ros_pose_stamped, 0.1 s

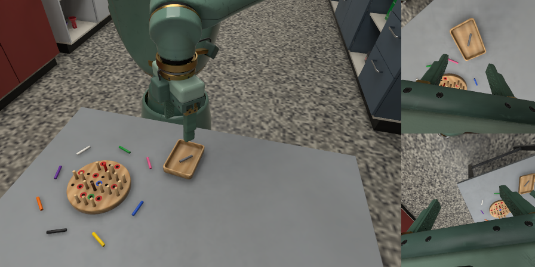R 411 3 303, 0 0 -100, 0 100 0, 110. L 568 272 127, 0 0 -100, 60 80 0, 71. Camera 946 444 497, -69 -23 -69, -34 94 3
right_pose: {position: {x: 0.4111, y: 0.0035, z: 0.3033}, orientation: {x: 0.000, y: -1.000, z: 0.000, w: 0.000}}
right_gripper: {position: 0.1100}
left_pose: {position: {x: 0.5678, y: 0.2717, z: 0.1269}, orientation: {x: 0.319, y: 0.948, z: 0.001, w: 0.001}}
left_gripper: {position: 0.0708}

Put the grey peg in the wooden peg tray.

right_pose: {position: {x: 0.4117, y: 0.0034, z: 0.3025}, orientation: {x: 0.000, y: -1.000, z: 0.000, w: 0.001}}
left_pose: {position: {x: 0.5683, y: 0.2718, z: 0.1392}, orientation: {x: 0.319, y: 0.948, z: 0.001, w: 0.000}}
left_gripper: {position: 0.1098}
